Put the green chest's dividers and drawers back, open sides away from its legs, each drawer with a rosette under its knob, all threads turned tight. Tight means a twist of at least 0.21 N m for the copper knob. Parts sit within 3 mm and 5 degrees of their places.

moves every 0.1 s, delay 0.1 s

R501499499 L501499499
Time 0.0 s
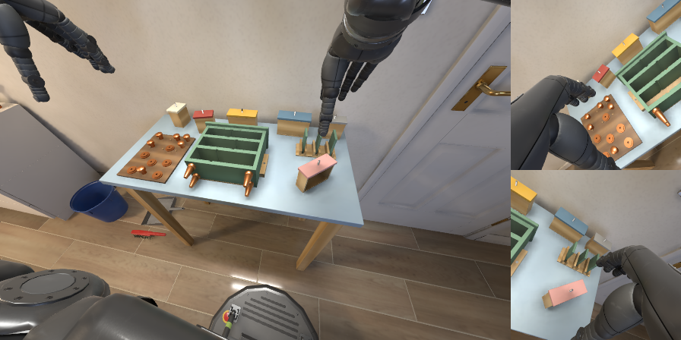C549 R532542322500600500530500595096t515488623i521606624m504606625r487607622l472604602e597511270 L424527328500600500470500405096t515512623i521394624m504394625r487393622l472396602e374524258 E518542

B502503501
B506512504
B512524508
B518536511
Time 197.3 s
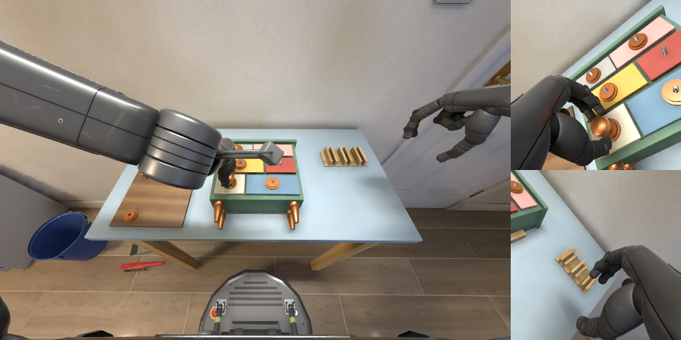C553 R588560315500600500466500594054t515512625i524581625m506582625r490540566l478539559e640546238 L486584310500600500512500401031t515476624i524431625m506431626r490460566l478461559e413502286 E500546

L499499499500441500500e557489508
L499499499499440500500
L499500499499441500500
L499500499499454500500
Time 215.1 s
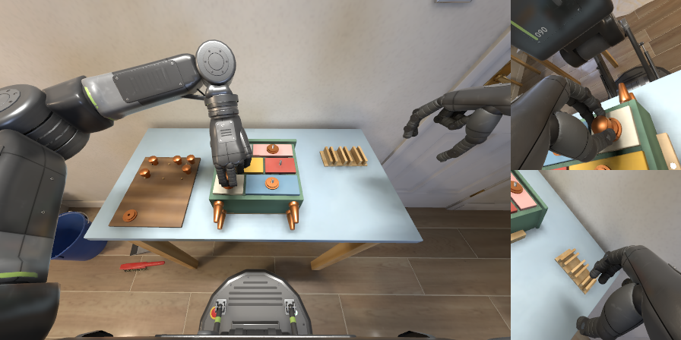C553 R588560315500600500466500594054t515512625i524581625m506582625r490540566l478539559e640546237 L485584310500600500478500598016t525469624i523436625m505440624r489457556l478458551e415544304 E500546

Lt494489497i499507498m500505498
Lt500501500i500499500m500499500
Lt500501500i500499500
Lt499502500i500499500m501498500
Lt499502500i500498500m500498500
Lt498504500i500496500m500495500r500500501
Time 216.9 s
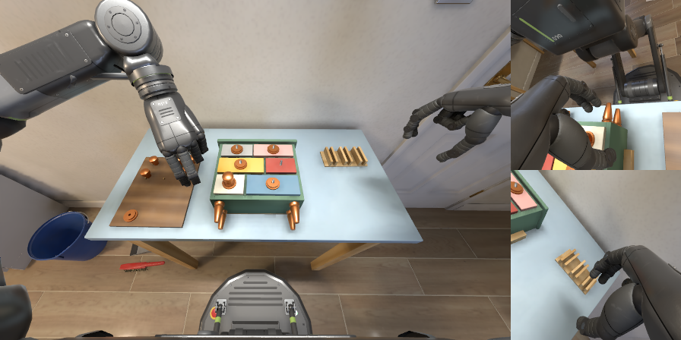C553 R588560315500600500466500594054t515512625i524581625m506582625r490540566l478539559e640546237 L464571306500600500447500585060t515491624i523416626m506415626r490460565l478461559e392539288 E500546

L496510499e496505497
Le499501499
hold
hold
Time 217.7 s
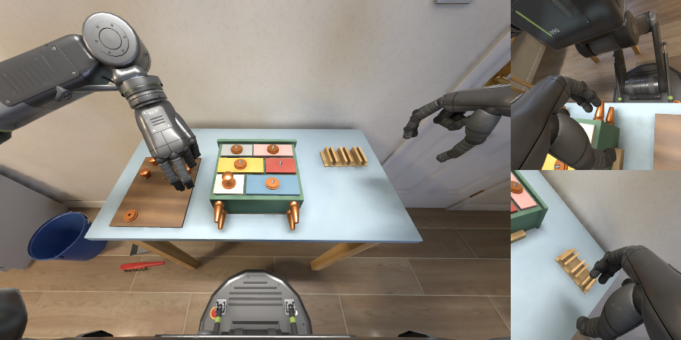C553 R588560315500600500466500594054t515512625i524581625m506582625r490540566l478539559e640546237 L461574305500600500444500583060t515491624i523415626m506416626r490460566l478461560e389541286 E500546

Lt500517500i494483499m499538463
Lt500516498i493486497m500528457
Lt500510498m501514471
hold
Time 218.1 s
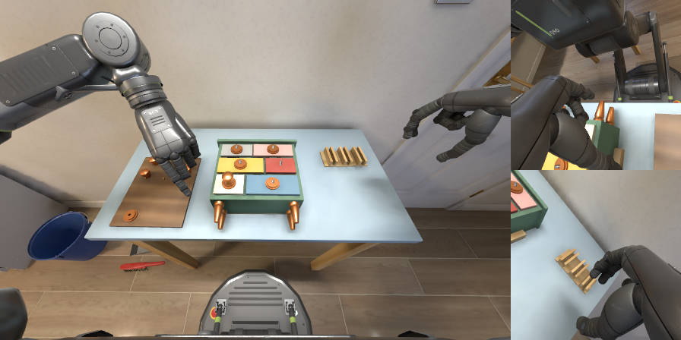C553 R588560315500600500466500594054t515512625i524581625m506582625r490540566l478539559e640546237 L461574305500600500444500583068t515509624i516397625m505455584r490460566l478461560e389541286 E500546

Lm501501494
Lt500501500m500500495
L495499499500497500500t500496501i500504501
L484499497500493500500t500491501i500510501
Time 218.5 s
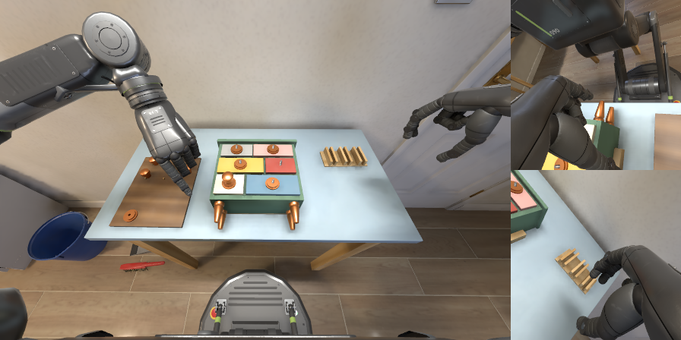C553 R588560315500600500466500594054t515512625i524581625m506582625r490540566l478539559e640546237 L461574305500600500444500583071t515512623i515397625m506456575r490460566l478461560e389541286 E500546

L470500494500487500500t500487501i500512500
L457502492500482500500t500488501
L449505491499478500500t500493499i500508490
L446509490499476500500t500497497i500511483
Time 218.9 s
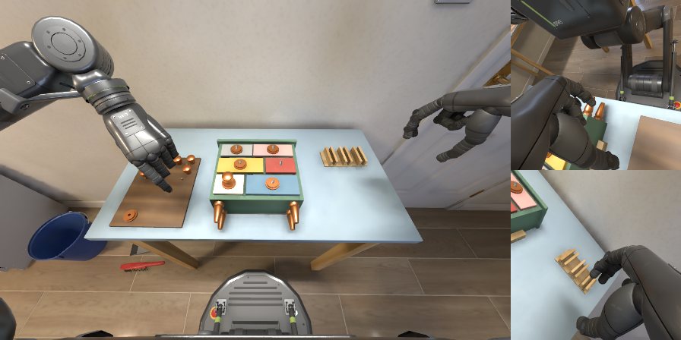C553 R588560315500600500466500594054t515512625i524581625m506582625r490540566l478539559e640546237 L448575303500600500428500569049t515497625i515411625m506456574r490460566l478461560e380543275 E500546

L447514490500477500500t500494492i501510484
L451520491500479501500t501489484i501503492
L457526492500481501500t501490485i501501498
L464532494500483500500t500492496i500504498m500500499l501499499
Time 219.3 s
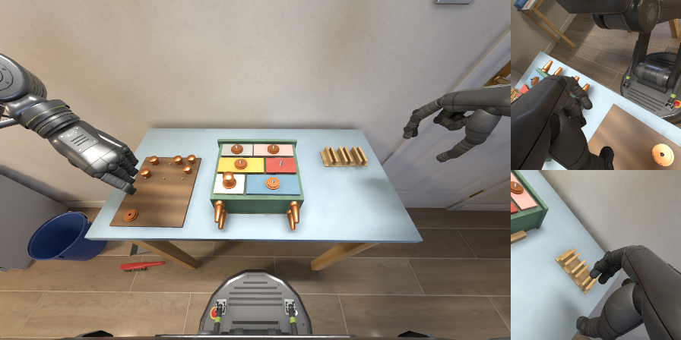C553 R588560315500600500466500594054t515512625i524581625m506582625r490540566l478539559e640546238 L427582299500600500410500543033t516487613i516422608m506456574r490460566l478461560e369548252 E500546

L471537495500487500500t499504504i500501499m501500500l501500500
L479542496500491500500t500500497m501500500
L487541498500494501500t500495497i501504499m500500499r500500499l500500499
L494533499t500501498i500499501m499500500r500500501l500499500
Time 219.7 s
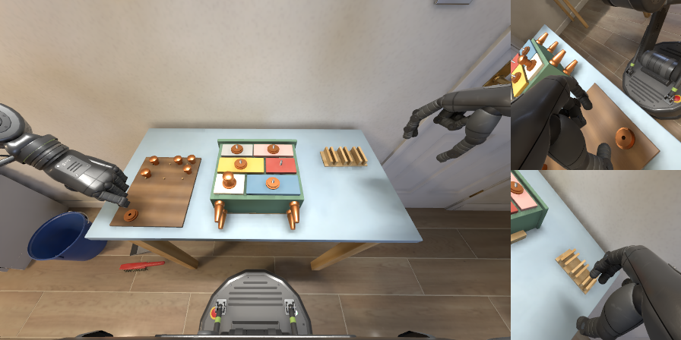C553 R588560315500600500466500594054t515512625i524581625m506582625r490540566l478539559e640546238 L416598297500600499404501527030t516485610i516423607m507456574r490460566l479461560e366551238 E500546

L497522500t500500498r500500501
L499510500i499497501m500500501r500500501l500500501
hold
hold
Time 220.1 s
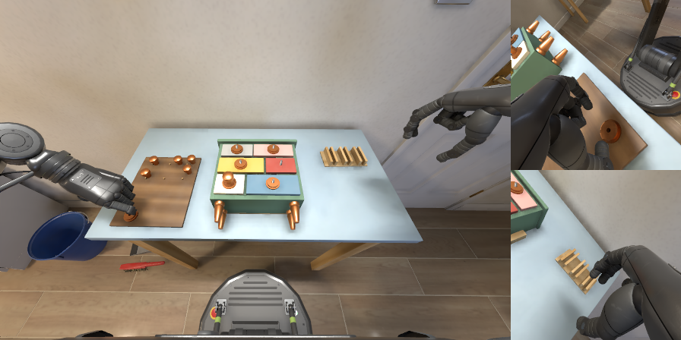C553 R588560315500600500466500594054t515512625i524581625m506582625r490540566l478539559e640546238 L415606297500600499403500525029t516484607i516423608m506456574r490460567l479461560e366552236 E500546

L501499500
hold
hold
hold
L501499501
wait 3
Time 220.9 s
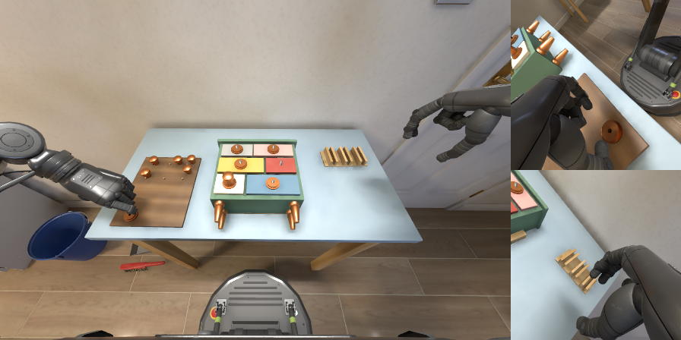C553 R588560315500600500466500594054t515512625i524581625m506582625r490540566l478539559e640546238 L415605297499600500403500525029t516484607i516423608m506456574r490460567l479461560e366552236 E500546

L500505500500500499500
L500512501
L500519501
L500522501
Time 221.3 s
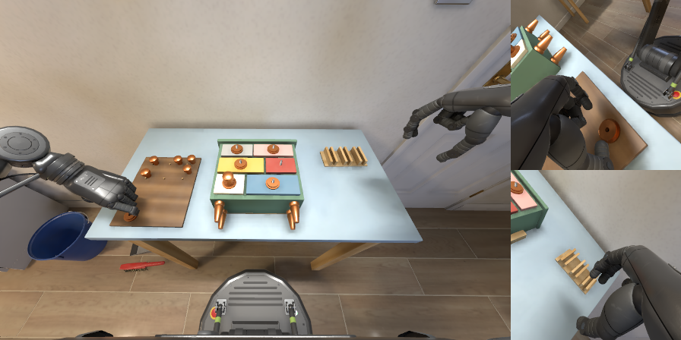C553 R588560315500600500466500594054t515512625i524581625m506582625r490540566l478539559e640546238 L415609297500600500403500525029t516484607i516423608m506456574r490460567l479461560e366552237 E500546

L500520500
L500516500501500500500
L501509500
hold
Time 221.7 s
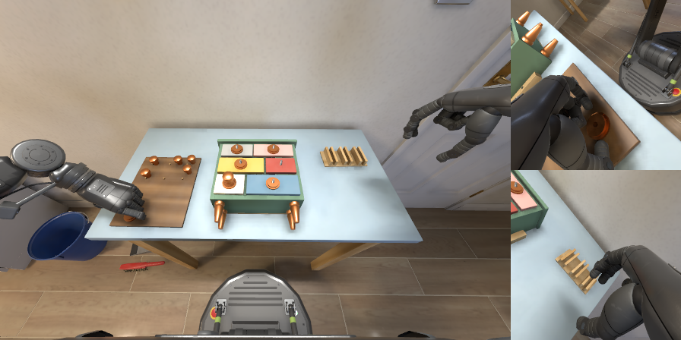C553 R588560315500600500466500594054t515512625i524581625m506582625r490540566l478539559e640546238 L415617297500600500403500525029t516484607i516423608m506456574r490460567l479461560e366553238 E500546

hold
L500500500
hold
Lt501494499i501505500
hold
Li500505500
Lt500498500i500505500
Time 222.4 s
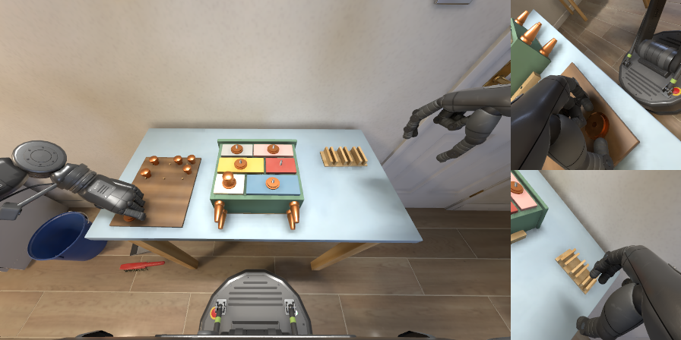C553 R588560315500600500466500594054t515512625i524581625m506582625r490540566l478539559e640546238 L415617297500600500403500525023t517479606i517426607m506456574r490460567l479461560e366553238 E500546

Li501505500
Lt500499500i501505500
Lt500497500i500505500
Lt500499500i499500500
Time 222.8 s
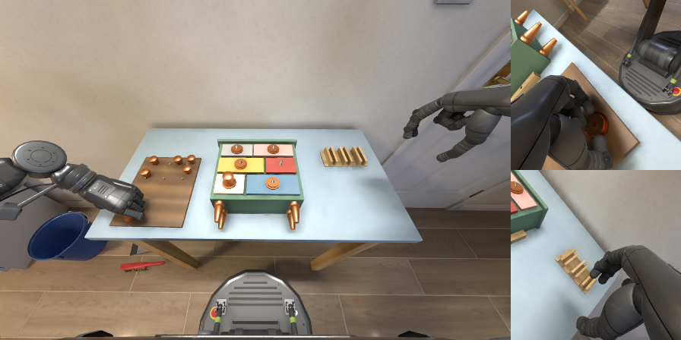C553 R588560315500600500466500594054t515512625i524581625m506582625r490540566l478539559e640546238 L415617297500600500403500525018t517477606i517432607m506456574r490460567l479461560e366553238 E500546

Lt500497499i500503499m500500499r500500499l500500499
L500500500m500500497r500500497l500500498
Lt500496499i501505499l500500497
Li501506498m500500497r500500497
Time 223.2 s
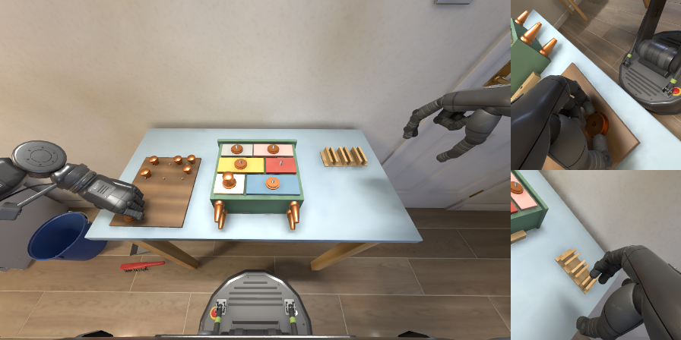C553 R588560315500600500466500594054t515512625i524581625m506582625r490540566l478539559e640546238 L415617297500600500403500525017t517476607i517432608m506456572r490460565l478461558e366553238 E500546

Lt500495498i501507498m500500497l501499498
Lr500499498l501499498
hold
Lt500493498i501508497m500500498r500499498l500500498
Lt500493497i501509496r500499498
L500500500
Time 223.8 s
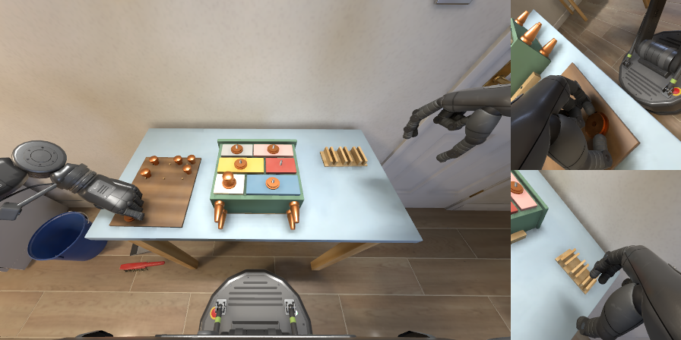C553 R588560315500600500466500594054t515512625i524581625m506582625r490540566l478539559e640546238 L415617297500600500403500525017t517476607i517432608m506456568r490459561l479460555e366553238 E500546

L500496500t501491497i502510496m500500498r500500498l500499499
L500491500
L500485501t501490496i502511495r500500498l500499499
L501479501
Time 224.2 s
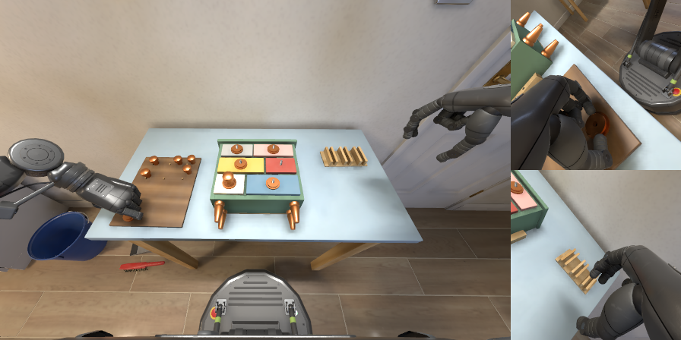C553 R588560315500600500466500594054t515512625i524581625m506582625r490540566l478539559e640546238 L415614297500600500403500525017t517476607i518433608m506456566r490459559l478459553e366553237 E500546

L505469501500499500500t500488495i502512494m500499499r500499499l500500499
L509461502
L517458505500498500500t500487495i502513494m500499498r499499499l500500499
L525461507499496500500
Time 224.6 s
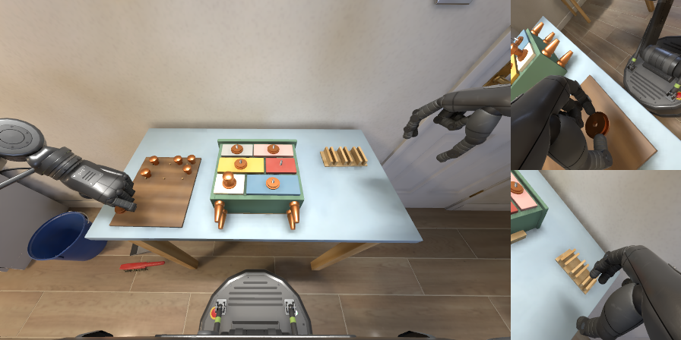C553 R588560315500600500466500594054t515512625i524581625m506582625r490540566l478539559e640546238 L418601298500600500403500524017t517476607i517432608m506455565r490458558l478459552e366552237 E500546

Re500501500 L534464509499495500500e503493521
L540467511500494500500e504490525
L546471513500493500500
L551476513500493499500t501486494i503514494m500500499r500499499l500499499
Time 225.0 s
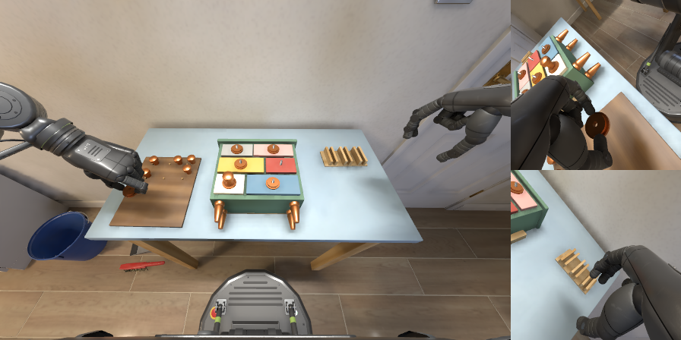C553 R588560315500600500466500594054t515512625i524581625m506582625r490540566l478539559e640546238 L432587302500600500401500517017t517476607i517433608m506455564r489457557l478459552e367549245 E500546

L553480514500493499500
L554483514500492500500
L555486514500492500500
L556488514500492499500e524486542
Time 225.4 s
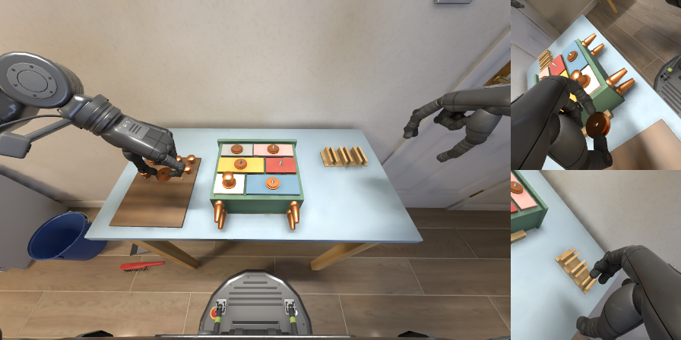C553 R588560315500600500466500594054t515512625i524581625m506582625r490540566l478539559e640546238 L454579308500600500400500506017t517476607i518433608m506455563r490457556l478458551e372545261 E500546

L555490515500492499500e527483540
L555491515501491500500e532482540
L555493515501491500500e534484538
L556495514501491499500e539485537
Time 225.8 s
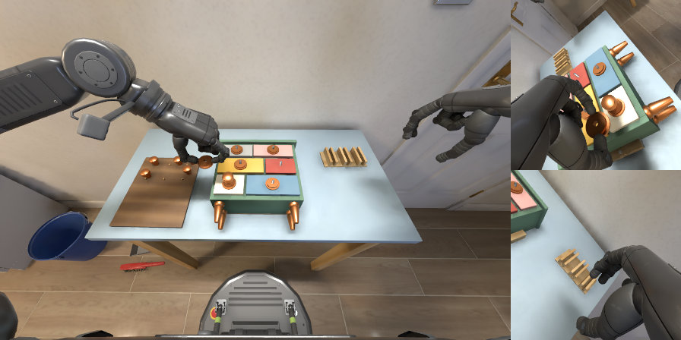C553 R588561315500600500466500594054t515512625i524581625m506582625r490540566l478539559e640546238 L477575315499600500400499495017t517476607i519433608m506455563r490457556l478458551e383539279 E500546

L556496515500492499500e541485534
L557496515500492499500e544483531
L556497515501492499500
L554498514501491500500
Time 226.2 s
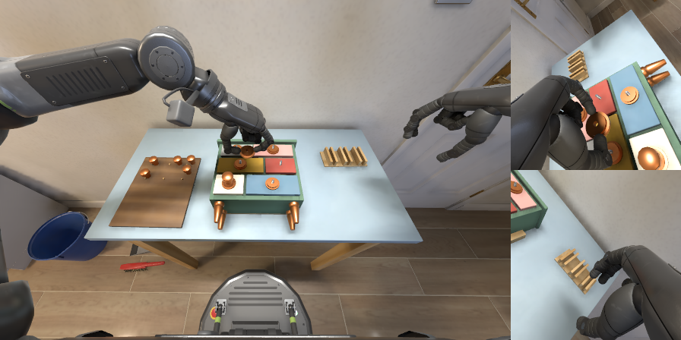C553 R588560315500600500466500594054t515512625i524581625m506582625r490540566l478539559e640546237 L500574321500600499401500483017t517476607i519433608m506455563r490457556l478458551e400532293 E500546

L547499513501492500500
L536502510501494499500
L520508506e520497507
L508512503e510501504
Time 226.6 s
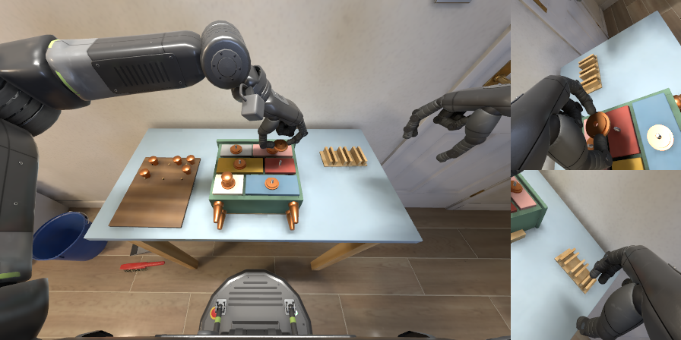C553 R588560315500600500466500594054t515512625i524581625m506582625r490540566l478539559e640546237 L518574326500600500403500474017t517476607i519433608m506455563r490457556l478458551e417528302 E500546

L500508501
hold
hold
L499498499500499500500
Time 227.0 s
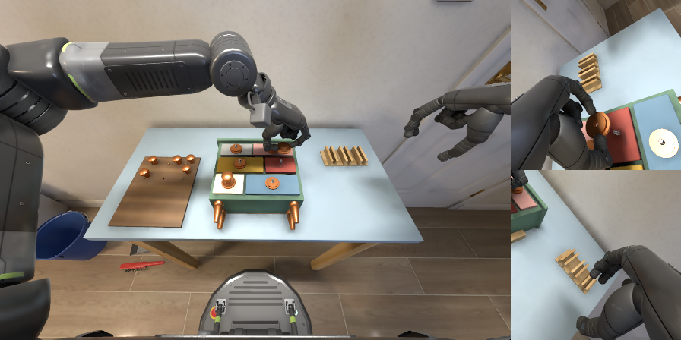C553 R588560314500600500466500594054t515512625i524581625m506582625r490540566l478539559e640546237 L519577326501600500403501474017t517476607i519433608m506455563r490457556l478458551e419528303 E500546

L499499499
hold
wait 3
L498498498
L497498498
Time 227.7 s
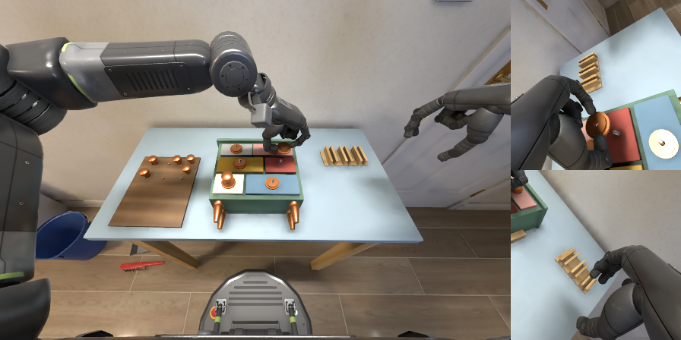C553 R588560314500600500466500594054t515512625i524581625m506582625r490540566l478539559e640546237 L519577326500600500404500473017t517476607i519433608m506455563r490457556l478458551e419528303 E500546

hold
hold
hold
L500508499498500500500
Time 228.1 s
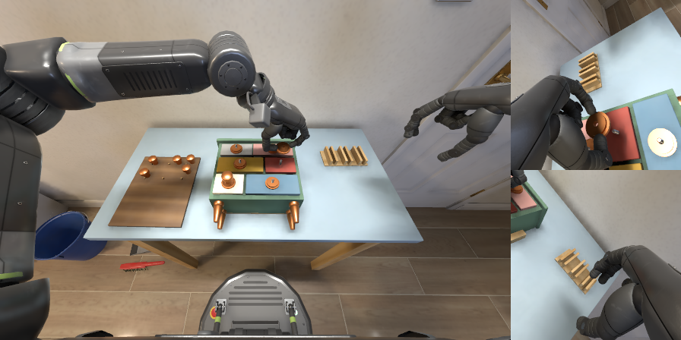C553 R588560314500600500466500594054t515512625i524581625m506582625r490540566l478539559e640546237 L519577326501600500404500473017t517476607i519433608m506455563r490457556l478458551e419528302 E500546

L500516500495500499500
L499521500494500498500
L498520501495500498500
L499517500497500499500
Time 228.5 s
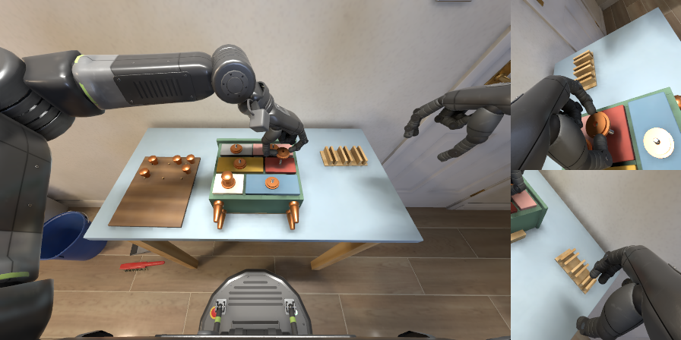C553 R588560314500600500466500594054t515512625i524581625m506582625r490540566l478539559e640546237 L519582326502600494404500473017t517476607i519433608m506455563r490457556l478458551e419533304 E500546

L499511499
L500508498
L499506498
L499504499
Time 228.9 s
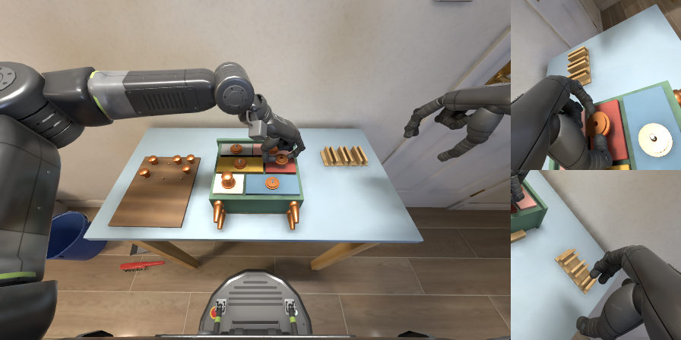C553 R588560314500600500466500594054t515512625i524581625m506582625r490540566l478539559e640546237 L519588326503600492404500473017t517476607i519433608m506455563r490457556l478458551e419537304 E500546

hold
hold
hold
L499503499
L499507499
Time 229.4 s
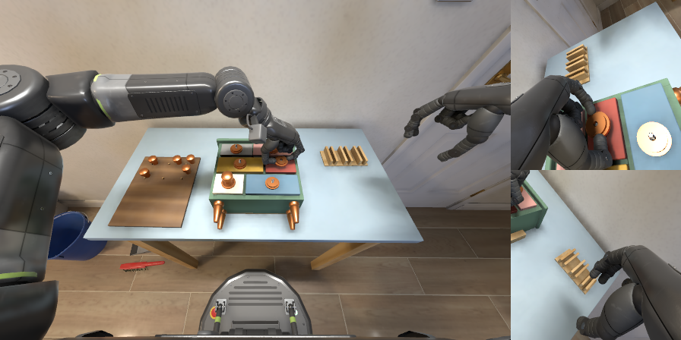C553 R588560314500600500466500594054t515512625i524581625m506582625r490540566l478539559e640546237 L519590326503600492404500473017t517476607i519433608m506455563r490457556l478458551e419537305 E500546

L499507499
L499504499
hold
hold
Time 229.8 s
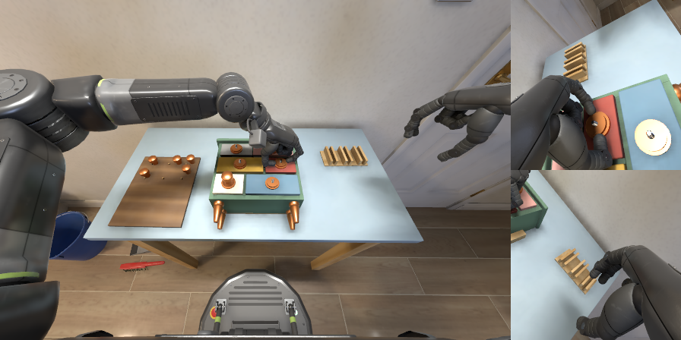C553 R588560314500600500466500594054t515512625i524581625m506582625r490540566l478539559e640546237 L519592326503600492404500473017t517476607i519433608m506455563r490457556l478458551e419539305 E500546

L499499499
hold
hold
Lt501493497i500507497
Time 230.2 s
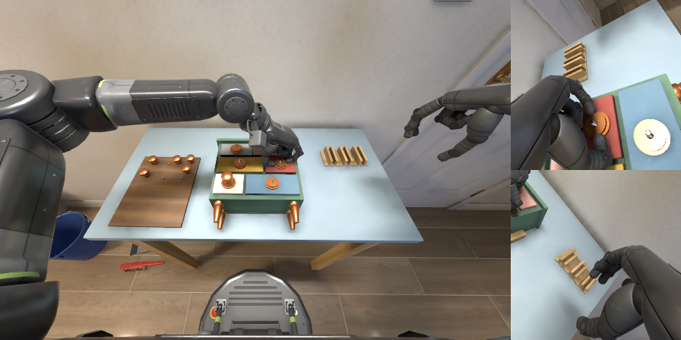C553 R588560314500600500466500594054t515512625i524581625m506582625r490540566l478539559e640546237 L519593326503600492404500473017t517476607i519433608m506455563r490457556l478458551e419539305 E500546

Lt500499500i500501500e502498500
Lt500501500i500499500
Lt499502500i500498500
Lt499503500i500497500
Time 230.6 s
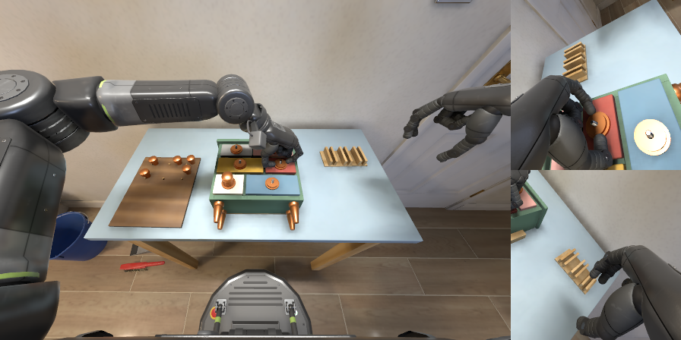C553 R588560315500600500466500594054t515512625i524581625m506582625r490540566l478539559e640546237 L519593326503600492404500473017t517476607i518432608m506455563r490457556l478458551e419539305 E500546

L499498499t500504500i500495500m500500501r500501501l500500501
L499491499t499508501i499491500m500501505r500502504l501502503
L499483499t498512508i498487507m500500506r500503506l501502505
L496474500i497490508m500500506r500501504l501501503
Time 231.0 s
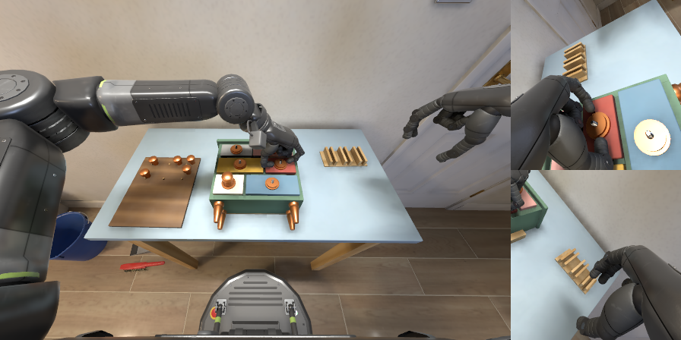C553 R588560315500600500466500594054t515512625i524581625m506582625r490540566l478539559e640546237 L519592326502600492404500473026t517481608i518426608m506455565r490458558l478458552e419539305 E500546

L491470500i498494506m500500506r500500504l501502503e494486495
L482473501500499500500m500501505r500499503l501502503e487486492
L473481502r500500502
L461491505501498500500r500500502l500500502
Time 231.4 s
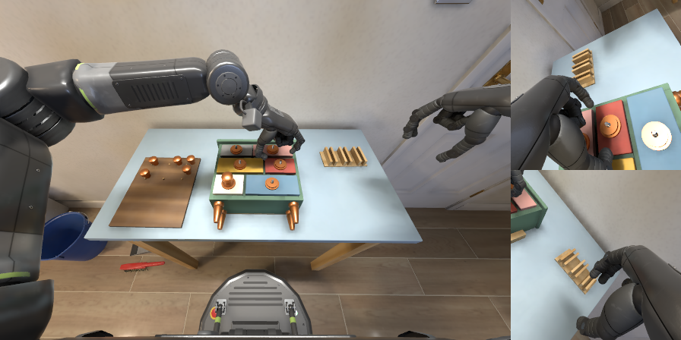C553 R588560315500600500466500594054t515512625i524581625m506582625r490540566l478539559e640546237 L516582326503600492404500473040t515491615i515416616m506456573r490459563l479461557e416534303 E500546

L453496506502498501500
L456499505502498501500r500501501e467504482
L465501503r500501501e476502485
L479506502
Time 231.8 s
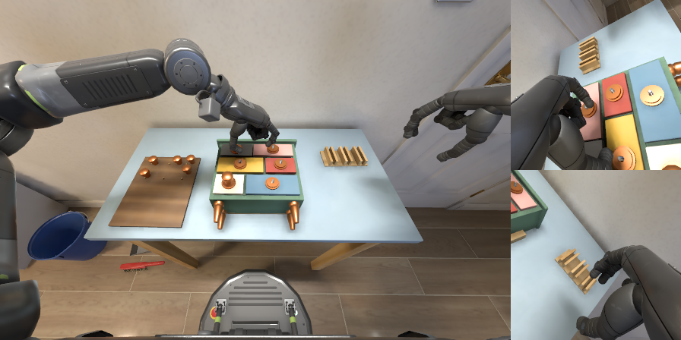C553 R588560314500600500466500594054t515512625i524581625m506582625r490540566l478539559e640546237 L499579328502600494405500470040t515491615i515416617m506456574r490459565l478461559e403535296 E500546

L491510500
L497509500
L498504500500499500500
hold
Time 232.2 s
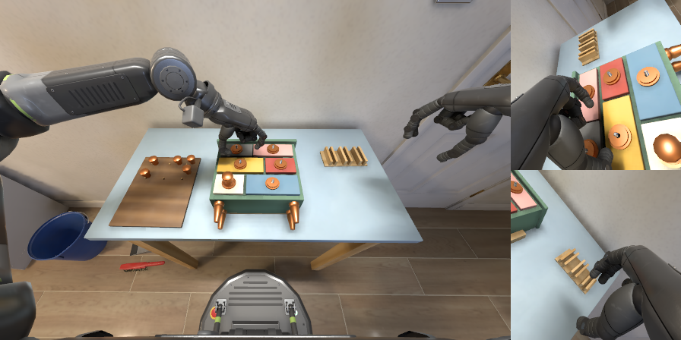C553 R588560315500600500466500594054t515512625i524581625m506582625r490540566l478539559e640546237 L494583329502600494405500470040t515491615i515416617m506456574r490460566l478461559e399537294 E500546

hold
hold
Lt500500501i500499501m500500501
Lt501504504i501494505m499499512
Lt503511507i504486508m498486535
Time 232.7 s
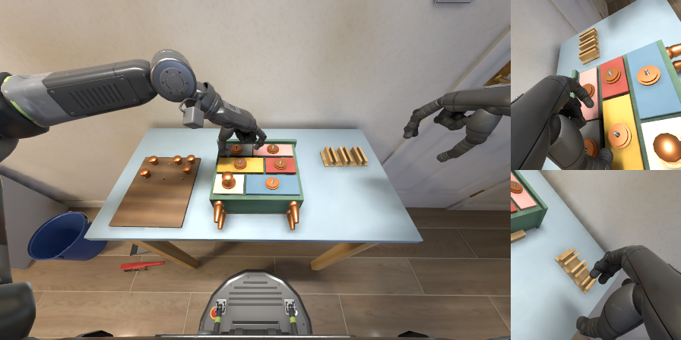C553 R588560315500600500466500594054t515512625i524581625m506582625r490540566l478539559e640546237 L493583329502600494405500469040t515491616i515415617m506456574r490460566l478461559e398537294 E500546

Lt496517507i505485507m499463547
Lt498515504i506490503m501443536
Lt502509501i505495500m502453516
Lt502504499i503497499m502472502
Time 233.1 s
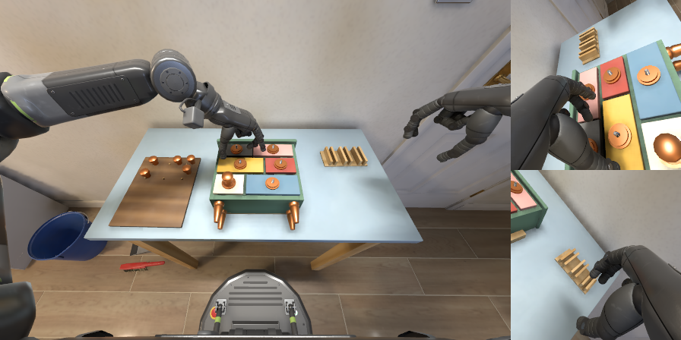C553 R588560315500600500466500594054t515512625i524581625m506582625r490540566l478539559e640546237 L494583329502600494405500469084t513508624i520397625m505422624r490460566l478461559e398537294 E500546

Li502496499
Lm500496499
L499497499t499493501i500503500m500502499
L498492499t500487502i500510501m500509500
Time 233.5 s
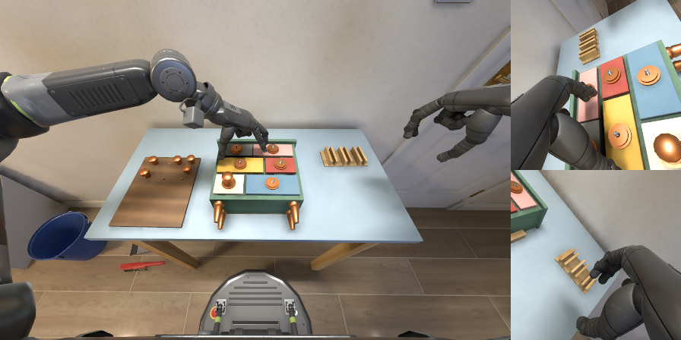C553 R588560315500600500466500594054t515512625i524581625m506582625r490540566l478539559e640546237 L494583329502600494405500469096t515512623i524395624m507394626r490460566l478461559e398537294 E500546

L495487499t500484501i500514501m500512500
L486490501t500488500i500512500m500512500
L475495502501499500500t500490500i500511500m500512500
L463499504502498501500t500489500i500511500m500512500
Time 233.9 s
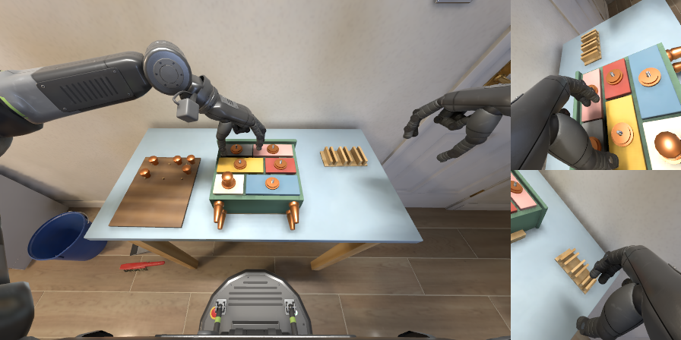C553 R588560315500600500466500594054t515512625i524581625m506582625r490540566l478539559e640546237 L491579330502600494405500469073t515495625i524409626m507406625r490460566l478461559e397536292 E500546

L454501505502498501500t500487500i500512500m500512500e472506476
L450504506502498500500i500511500m500512500e473506474
L450507505501497501500t500498500i500501500m500502500
L452511505501497501500t501490498i500505499m500505499r500500498l501499499
